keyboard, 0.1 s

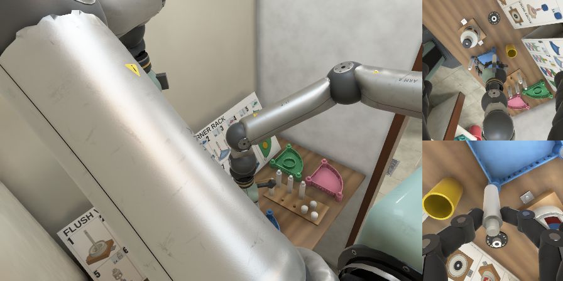R 21 775 545, 0 100 0, 19 0 -98, 13, tips 0 -17 144, 23 80 144, 0 14 146, -23 80 144. L -174 381 507, 0 100 -1, -10 1 100, 126, tips 0 76 145, 23 -74 147, 0 -74 147, -23 -74 147. Base. Camera 916, -8 64 76, 99 12 0

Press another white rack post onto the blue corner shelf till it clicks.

R> a2 f4 s2 x13
